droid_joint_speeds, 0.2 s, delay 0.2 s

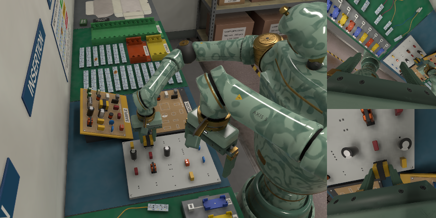R joints 83 38 -86 89 107 -99 -9, 537 -208 37, 0 0 -100, 100 0 0, 39. L joints 147 36 -113 104 162 -108 125, 437 165 359, 0 0 -100, 50 -87 0, 110. Torso joints 278. Base. Camera 627 589 931, -14 -72 -68, -98 20 -1

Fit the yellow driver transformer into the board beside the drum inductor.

[0.12, 0.55, 0.05, 0.48, 0.22, -0.15, -0.01, 0.74, 0.00, 0.00, 0.00, 0.00, 0.00, 0.00, 0.00, 0.00, 0.000, 0.000, 0.000, 0.00]
